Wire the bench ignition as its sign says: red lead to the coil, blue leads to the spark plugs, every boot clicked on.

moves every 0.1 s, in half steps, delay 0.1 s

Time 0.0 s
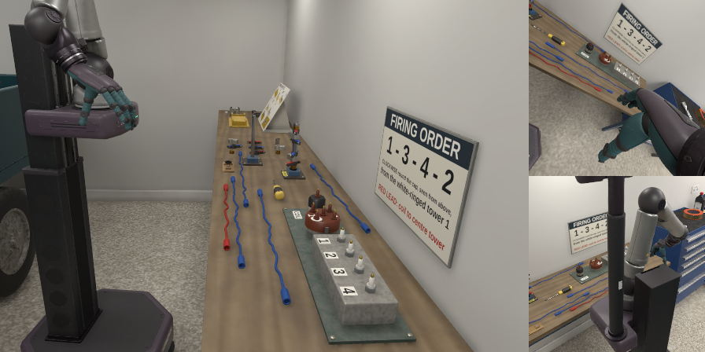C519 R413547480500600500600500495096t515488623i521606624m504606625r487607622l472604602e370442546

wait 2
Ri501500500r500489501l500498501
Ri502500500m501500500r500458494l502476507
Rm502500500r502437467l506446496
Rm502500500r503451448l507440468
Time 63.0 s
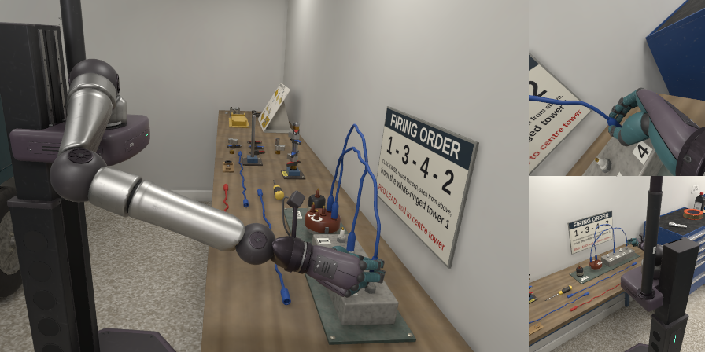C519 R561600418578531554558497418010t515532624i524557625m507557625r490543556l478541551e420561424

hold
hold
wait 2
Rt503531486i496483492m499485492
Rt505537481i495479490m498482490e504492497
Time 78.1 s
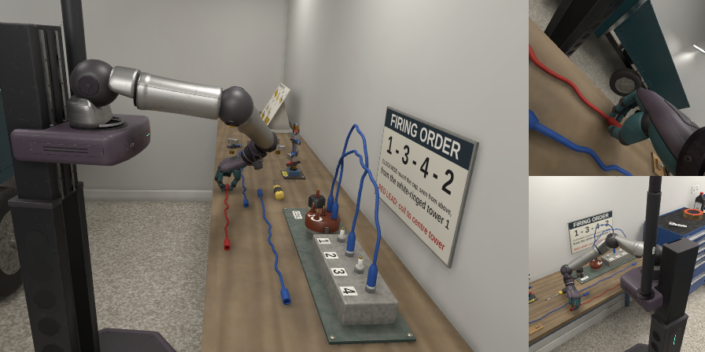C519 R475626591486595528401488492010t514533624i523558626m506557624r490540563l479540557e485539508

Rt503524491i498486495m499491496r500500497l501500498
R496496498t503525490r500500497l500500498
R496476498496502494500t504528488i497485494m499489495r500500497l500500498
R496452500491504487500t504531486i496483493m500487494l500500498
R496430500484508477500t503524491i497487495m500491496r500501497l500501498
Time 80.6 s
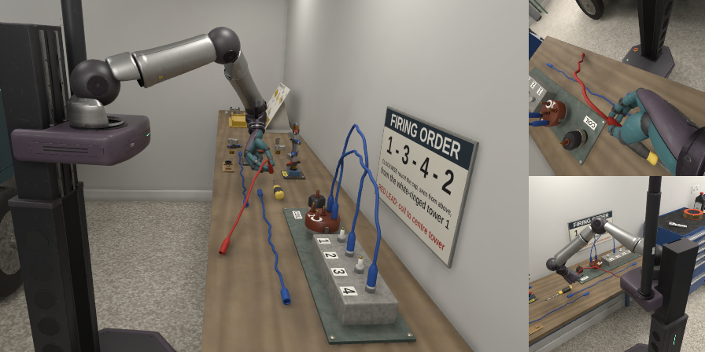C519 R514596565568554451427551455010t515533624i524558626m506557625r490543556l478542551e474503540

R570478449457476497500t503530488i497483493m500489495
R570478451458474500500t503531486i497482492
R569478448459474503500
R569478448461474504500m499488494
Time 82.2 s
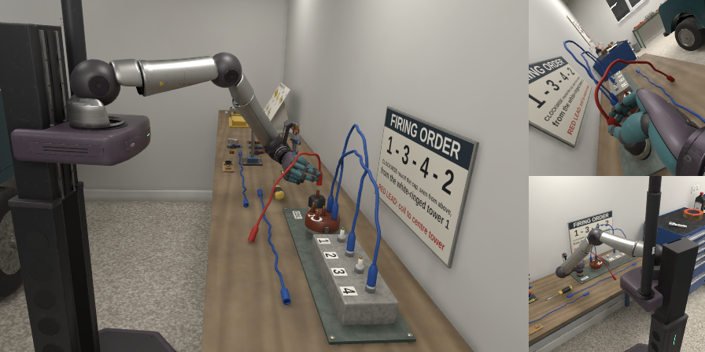C519 R549595542587529460458500409010t515533624i525558626m507557625r490543556l478542551e475519544

hold
hold
R497504496498500504500
R498512495495500506500
R498518495
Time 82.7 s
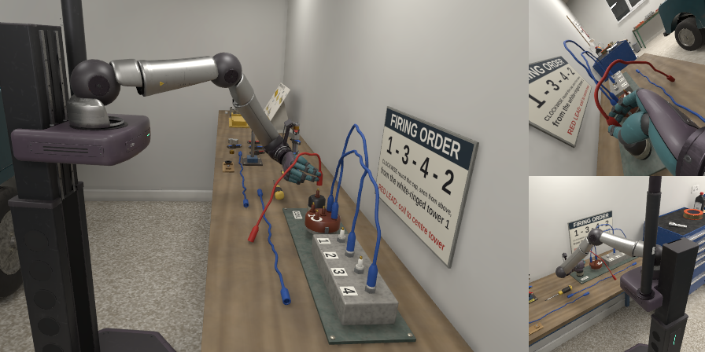C519 R549595542586530460458499409010t515533624i525558626m507557625r490543556l478542551e475520543

R497520496
R496522498
R496520498
R498514499
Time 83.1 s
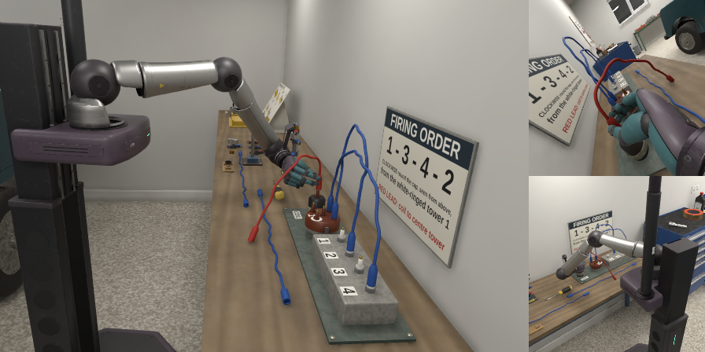C519 R549599541586531459458497409010t515533624i525558626m507557625r490543556l478542551e475523544

R498508499
Rt502526490i496485494m499492496
R499500497t502524491i496486494
Ri496485494
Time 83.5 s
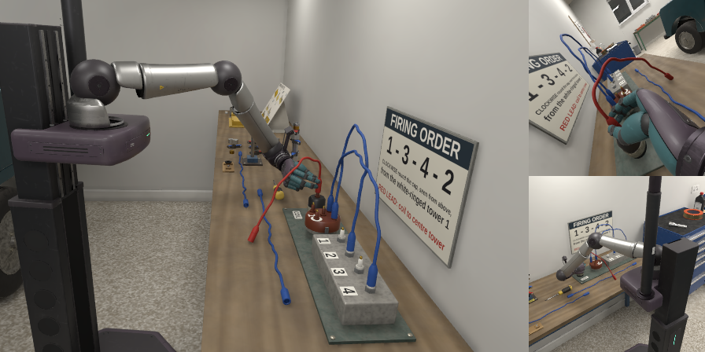C519 R549601541586531459458497409010t515533624i525558626m506557625r490543556l478542551e475524544

Rt502527489i496484493m500491496
Rt503530487i496482492m500490495
Rt503531486m499489495
Ri497481492
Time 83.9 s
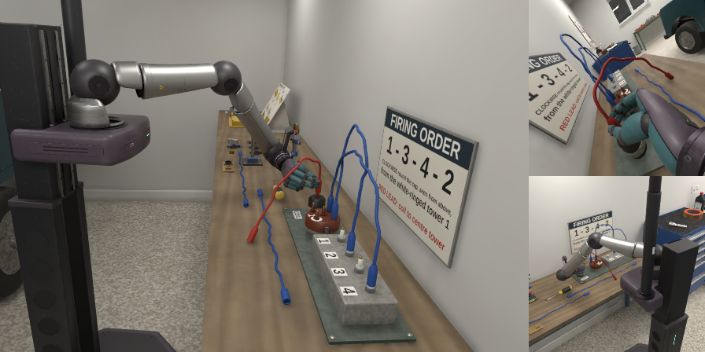C519 R549601541586531459458497409009t515533624i522559626m507557625r490543556l478542551e475525544

hold
hold
hold
R500504500t503535483i498477490m500486493
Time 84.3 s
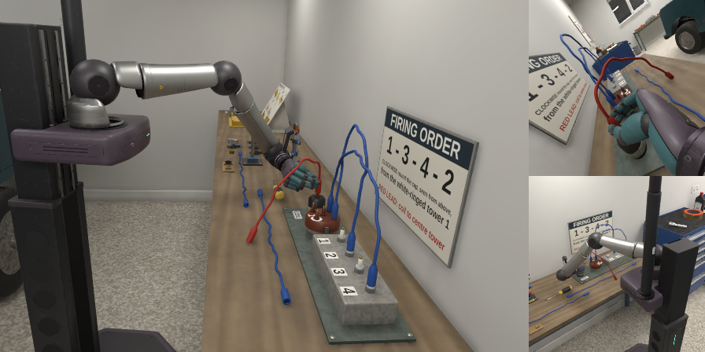C519 R549601541586531459458497409009t515533624i522559626m506557625r490543556l478542551e475525544

R502510501t507548469i496469483m499479487
R503514504t507550467i496468483m498478487
R505518504
R503518504t507549467m498477486
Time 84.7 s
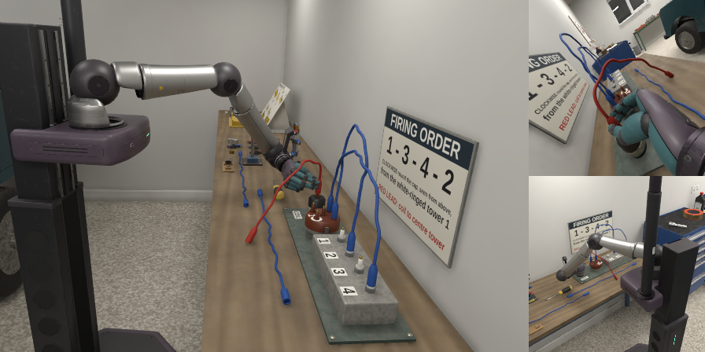C519 R549602542586531459457497410008t515535624i524558626m506557625r490543556l478542551e475527545

R504520502
R504524502
R504526502
R505526503t508548467i493470484m498475484
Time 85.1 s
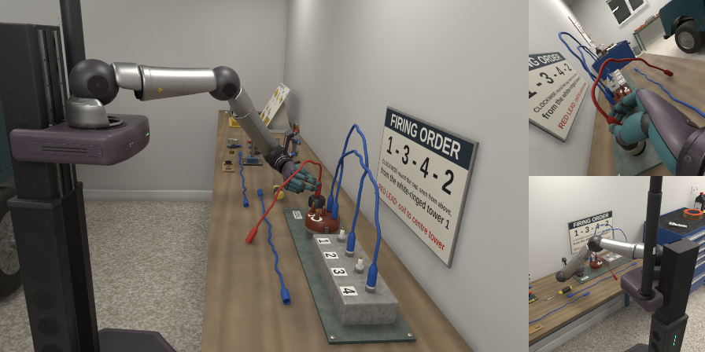C519 R549604542586530458457497410008t515535623i525559626m507558625r490543556l478542551e475530545

R505524503
hold
hold
hold
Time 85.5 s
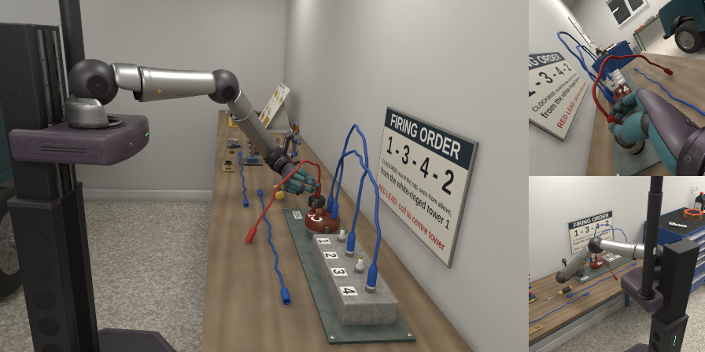C519 R549604542586529458457496410008t517537623i525561627m506559625r490543556l478542551e474531546

hold
hold
hold
R502506501t503527488i496483494m499486494
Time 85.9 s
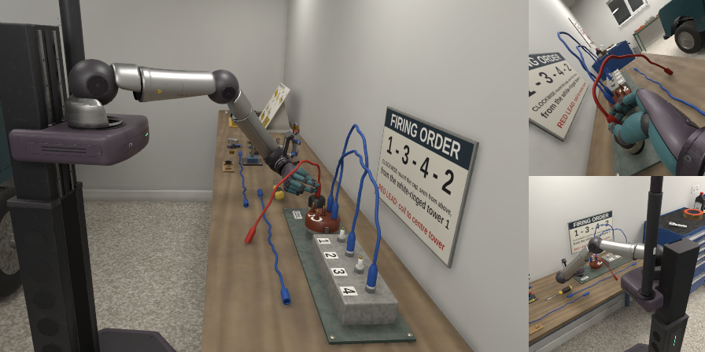C519 R549604542586529458457496410008t517537623i525561627m506559625r490543556l478542551e474531546

R497494501502500501500t500499500i500499500m500499500
R497490501t500498500i500502500m500502500
Rt500496500i499504500m500504500
Rt500492500i499507498m500508499r500499502l500499501
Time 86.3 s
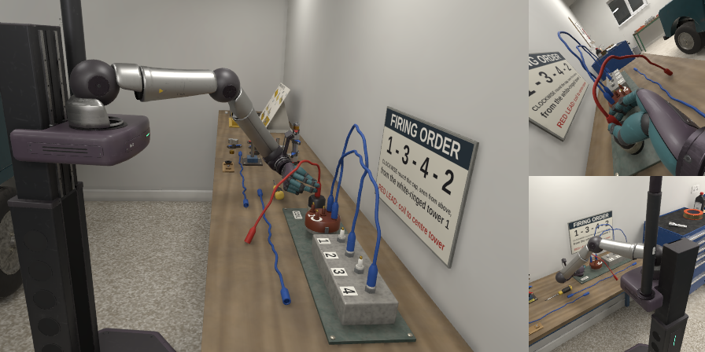C519 R549604543586530458457496410013t517535623i526564627m507562626r490543556l478542551e474529546

Rt499492501i499505498m500507499r500500504l501498505
Ri499502499r500499504l500499503
Rt499498501i499499500m500499501r500499503l501498503
Rr500497504l501498503
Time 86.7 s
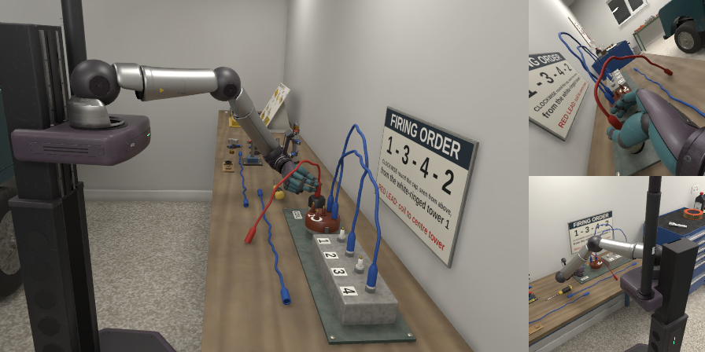C519 R549603543586530458457497410027t516526624i524569625m507569625r490542561l478540555e475529545

R494496499t499498500i500501500m500500501r500498504
R476480509496496503500m500501500r500499504
R452462517494492508500l500500502
R424452511491486515500
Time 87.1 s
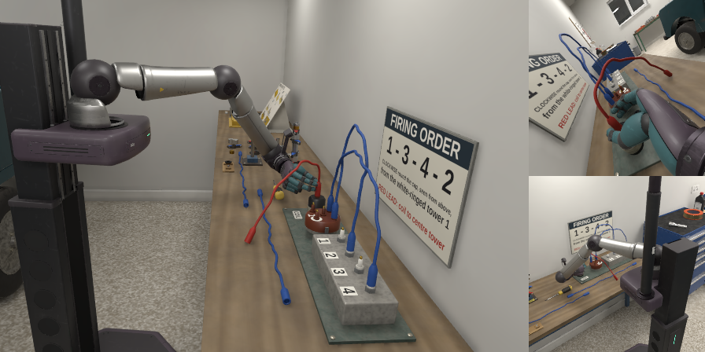C519 R546601544586531459459494409029t515525624i524569625m507569626r490540565l479538558e474525546

R405458491490480522500e489398499
R400482455489480524500l500501501
R402504423490480522500
R403522401489484519500
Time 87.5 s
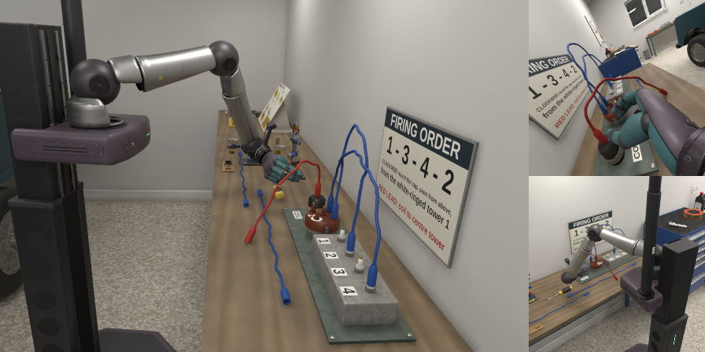C519 R530597540586539467471484406029t515525624i524569625m507569626r490540566l478539560e473508544

R404526395490484517500
R404526395490486517500
R405526396491486518500
R405526396491486520500
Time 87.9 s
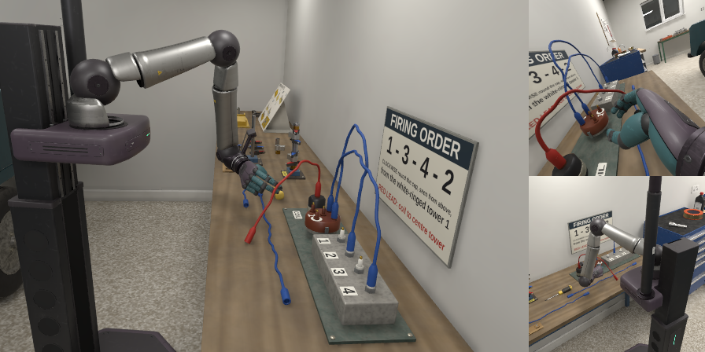C519 R512603520584547474484475404029t515525624i524569625m507569626r490540566l478539560e474503540

R405526396491484518500
R405526396491484518500
R408530399491484518500
R420540412488482521500
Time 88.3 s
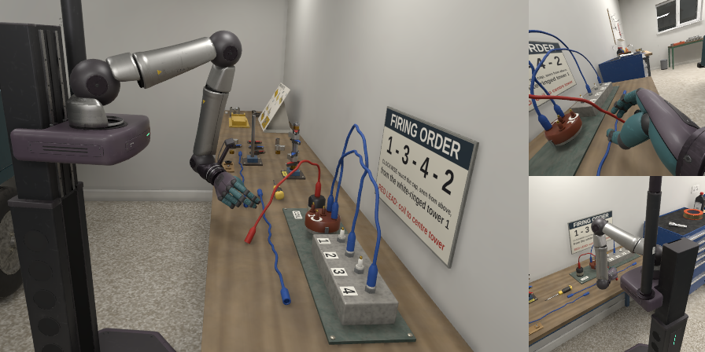C519 R498607505581554479495470405029t515525624i524569625m507569626r490540566l478539560e476506537

R438552429487480523500
R463550456488482521500
R482540478492486516500
R494522493
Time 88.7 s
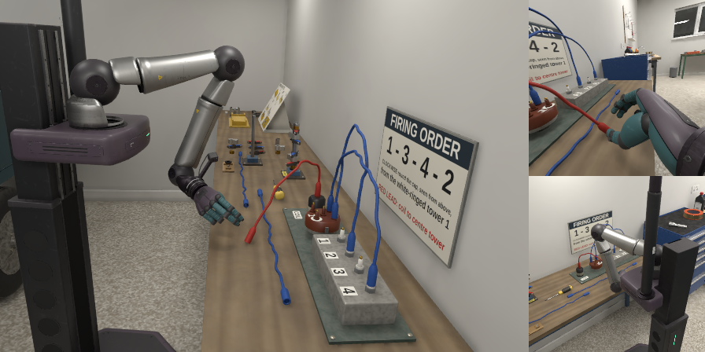C519 R489616496576563484511463408029t515525624i524569625m507569626r490540566l478539560e478516538

hold
hold
R498500499
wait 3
R524510496
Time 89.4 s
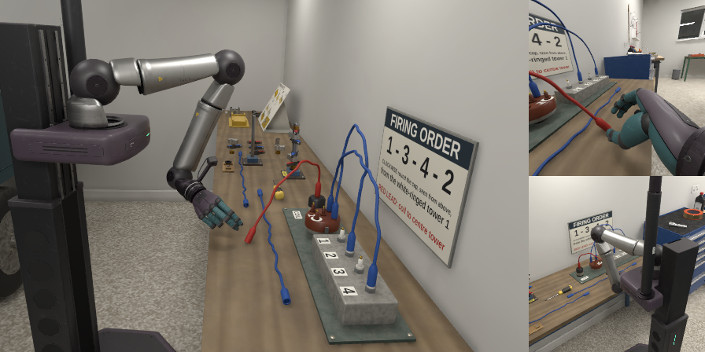C519 R489617496575564484511463408029t515525624i524569625m507569626r490540566l478539560e478517538

R545522493501502498500
R557528492
R547524494
R529512496
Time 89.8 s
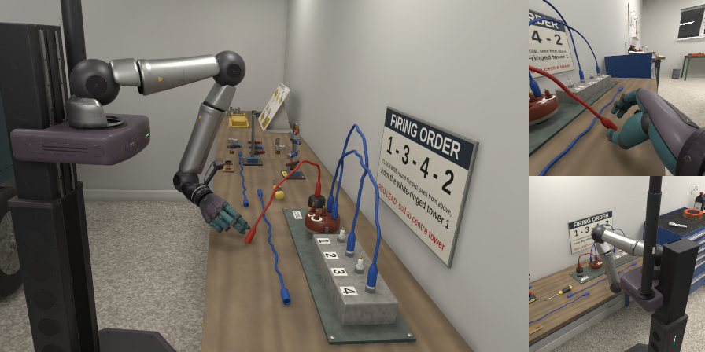C519 R497621495576563483510463407029t515525624i524569625m507569626r490540566l478539560e479518536

hold
R501500498
Rt500504500i500495500m500494500
hold
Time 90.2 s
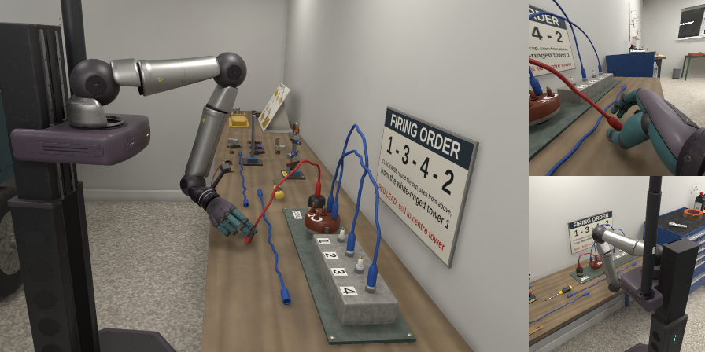C519 R499622495576563483510463407029t515525624i524569625m507569626r490540566l478539560e479518535

Rt500504500i500494500m500494500
Rt500503501i500494500m500494500
Rt500503501i500494500m500494500
Rt500504500i500494500m500494500
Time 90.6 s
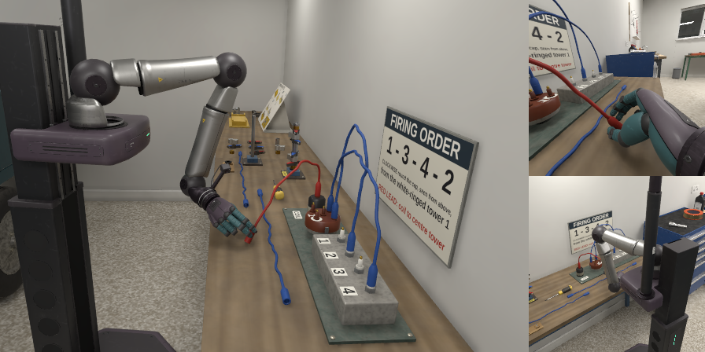C519 R499622495576563484510464407015t515529625i524560626m507560626r490540566l478539560e479518535

Rt500501499i500494499m500499499
Ri500496500
Rt501515496i498495498m499492497r500501499l501500499
Rt502527491i497491496m499487495r500500497l501500497
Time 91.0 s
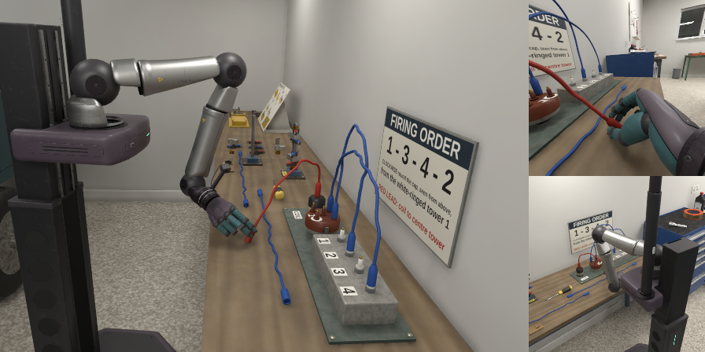C519 R499622495576563484510464407014t515529625i525557626m507559625r490540566l478539560e479518535

Rt503527491i497490495m499487494
Rt502523492r500500497l501500497
Rr500500497
Rl501501498
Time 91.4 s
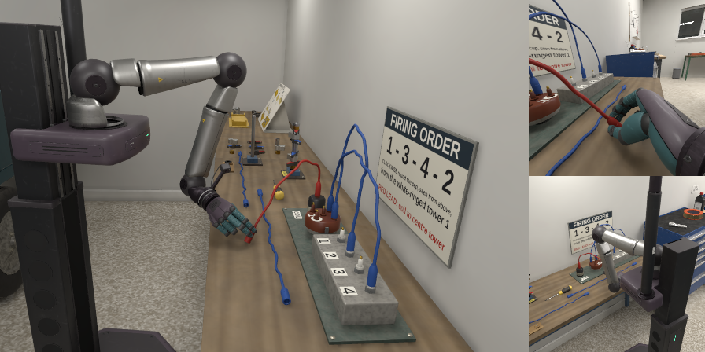C519 R499622495576563483510463407011t515532624i523558625m507558626r490540562l479539556e479518535

Rr500500497l500500498
hold
Rr500501497l500500498
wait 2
R499472497506498496500r500501499l500501499
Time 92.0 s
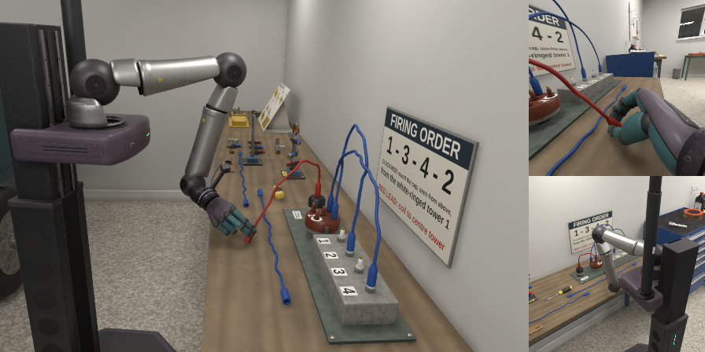C519 R499622495576563483510463407011t515532624i523558625m507558626r490541558l479540553e479518535

R499440497511494492500
R503408495518488484500
R512398497525482481500r499501499l500501499
R543406503525482479500
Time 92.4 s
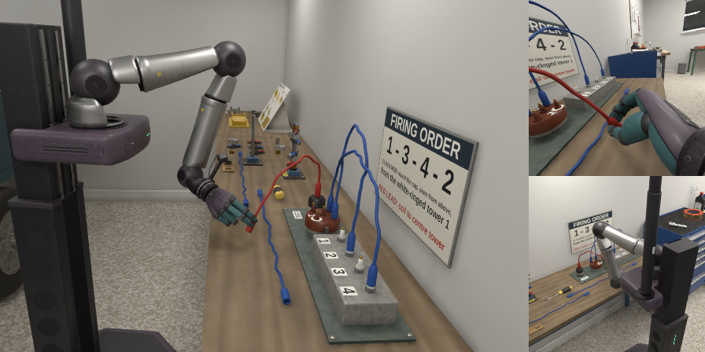C519 R500609495581559494514471405011t515532624i523558625m507558626r490542557l478541552e478507533

R577422510525482481500t502524491i499488496r500501499
R603438515522484482500t502526490i498487495m499486493r500501499
R615448519521486483500
R619452519521486483500i497488495
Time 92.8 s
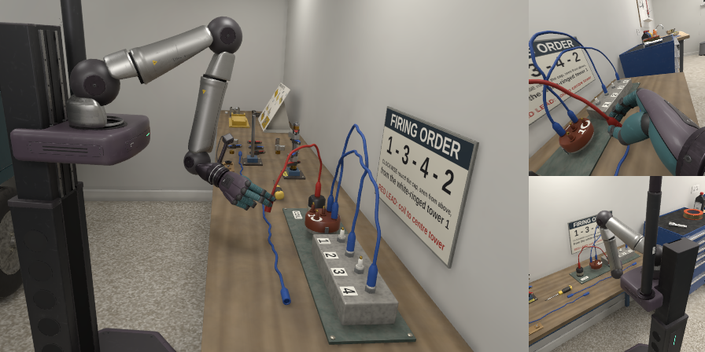C519 R516597498586549509521483404010t515532624i524557625m508558626r490543556l478542551e475493527

R620454521520486485500t503529489i498486495m497485493
R619454519520486485500t503531487i497485494m497484492
R617458520518486484500
R601486516519486483500
